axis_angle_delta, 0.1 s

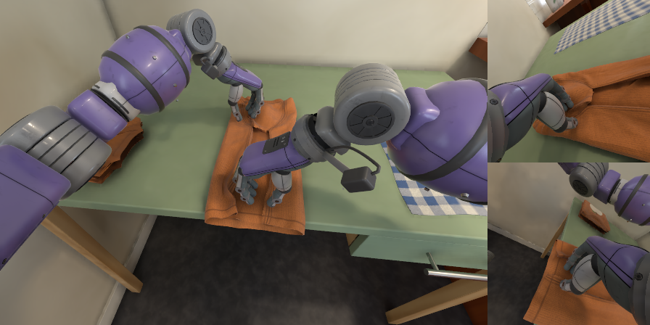R 434 0 825, 0 -1 -100, 17 98 -1, 22, tips 15 29 125, 21 65 125, 4 65 125, -13 66 122. L 684 50 830, 1 0 -100, -53 85 -1, 22, tips 15 -28 124, 21 -65 125, 4 -66 125, -13 -66 122. Base. Head 6 46. Camera 208 8 1147, 69 7 -72, 10 -100 0

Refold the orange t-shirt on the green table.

right position: 0.2 -0.2 1.8; rotation: 0.87 -0.48 0.10 0.1; gripper: 2.6; thumb: 0.0 -0.2 0.0; index: 0.0 0.1 0.0; middle: 0.0 0.2 0.0; ring: 0.0 0.2 0.0
left position: 0.0 0.3 1.9; gripper: 2.8; thumb: 0.0 0.2 0.0; index: 0.0 -0.2 0.0; middle: 0.0 -0.2 0.0; ring: 0.0 -0.2 0.0
head: -0.2 0.0
